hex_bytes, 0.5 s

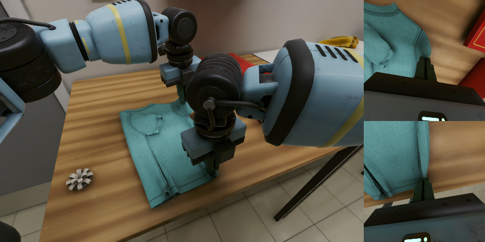R 68 324 217, 10 99 4, 90 -11 41, 3. L 7 295 441, 8 100 4, 90 -9 42, 3. Base. Head 17 41. Camera 351, 0 66 75, 100 0 0

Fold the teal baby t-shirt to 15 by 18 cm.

8047667A76F7809803FEC7FF60171573C7FB800FE7800800800800800
